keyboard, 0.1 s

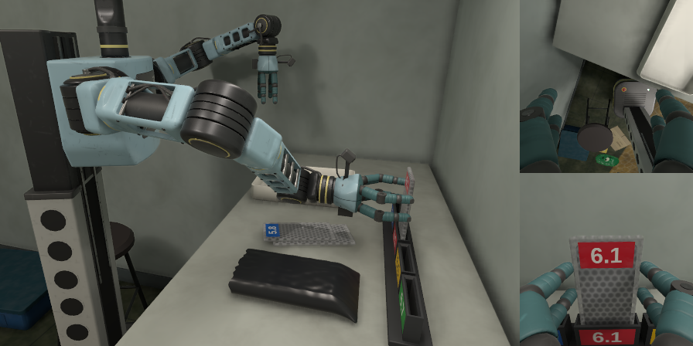R 283 290 653, 96 1 -29, -29 1 -96, 76, tips 19 -45 131, 19 47 131, -19 47 131, -19 -45 131. L 24 167 1215, 0 100 0, 9 0 -100, 112, tips 19 66 131, 19 -66 131, -19 -66 131, -19 66 131. Base. Camera 412, 0 34 94, 100 0 0

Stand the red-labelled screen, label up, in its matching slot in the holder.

R> x1 thumb 0 -6 0 index 0 11 0 middle 0 9 0 ring 0 -9 0
